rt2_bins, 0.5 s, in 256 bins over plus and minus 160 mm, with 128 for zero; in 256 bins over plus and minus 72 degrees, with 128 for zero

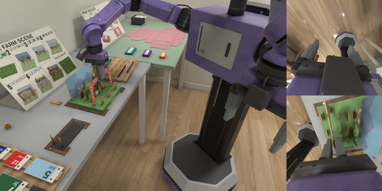R 541 -291 132, -3 4 -100, 61 -79 -5, 16. L 460 365 306, 0 0 -100, 0 -100 0, 94. Base. Camera 800 476 595, -44 -67 -59, -84 55 0

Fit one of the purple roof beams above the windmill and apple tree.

0 117 118 172 126 127 129 212 128 128 128 128 128 128 0 128 128 128
